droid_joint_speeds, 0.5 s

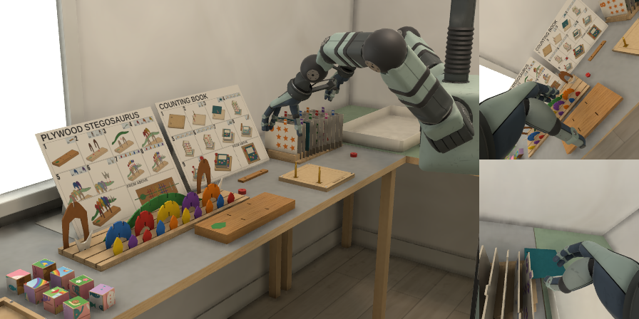R joints 145 52 -18 56 19 -29 0, 478 -706 186, 23 19 -95, 39 -91 -9, 30, tips 13 20 104, 20 62 106, 6 62 105, -8 34 55. L joints 147 39 55 117 50 -10 -34, 483 131 266, 1 0 -100, -91 41 -1, 81, tips 13 10 103, 18 -89 104, 3 -89 105, -11 -90 102. Torso joints 649. Base. Camera 144 1756 694, 26 -92 -30, -96 -27 0

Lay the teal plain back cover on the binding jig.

[0.10, 0.09, 0.11, 0.09, 0.28, 0.11, 0.48, 0.79, 0.000, -0.001, 0.000, 0.000, -0.010, -0.001, 0.000, -0.008, 0.000, 0.000, 0.000, 0.000, 0.00, 0.00, 0.00, 0.00, 0.00, 0.00, 0.00, 0.00, 0.000, 0.000, 0.000, 0.000, 0.000, 0.000, 0.000, 0.000, 0.000, 0.000, 0.000, 0.000, 0.000, 0.000, 0.000, 0.000]
